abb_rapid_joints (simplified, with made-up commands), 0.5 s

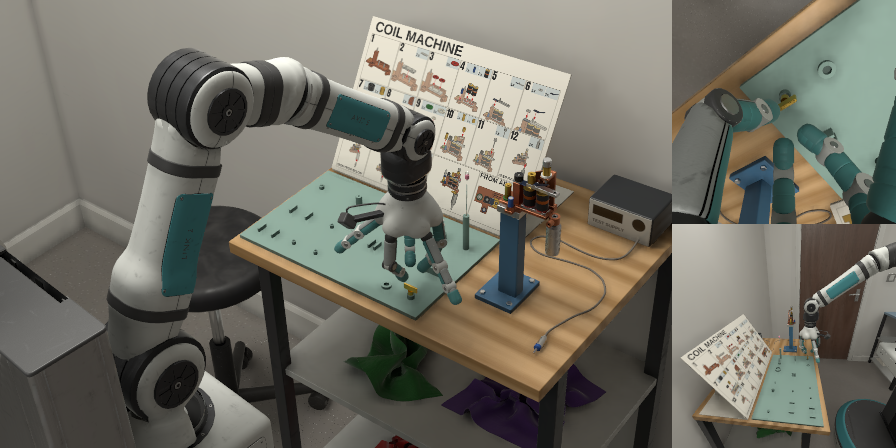R joints 0 18 109 0 53 -7, 552 -2 65, 0 0 -100, 99 12 0, 22, tips 0 -19 146, 113 -37 129, 11 16 146, -12 15 146, -111 -36 131. Torso joints 546. Base. Camera -444 -944 1162, 54 60 -59, 71 -70 -6
MoveAbsJ [0.4,17.6,109.5,0.0,52.6,-7.0], v10, fine, tool0;
g_MoveTo 22.4;
Set_thumb [0.0,-19.1,146.2];
Set_index [113.1,-36.8,128.8];
Set_middle [11.4,15.7,146.3];
Set_ring [-11.5,15.3,146.2];
Set_little [-111.2,-36.1,130.7];
Set_torso [546.1];
Set_base [0.0,0.0,0.0];

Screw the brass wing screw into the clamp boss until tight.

MoveAbsJ [0.3,17.2,109.3,-0.1,53.2,-6.9], v30, fine, tool0;
g_MoveTo 22.5;
Set_thumb [0.0,-19.7,146.4];
Set_index [113.0,-36.9,128.9];
Set_middle [11.6,15.8,146.7];
Set_ring [-11.7,15.8,146.5];
Set_little [-113.4,-36.9,128.5];
Set_torso [529.1];
Set_base [0.2,0.0,0.0];
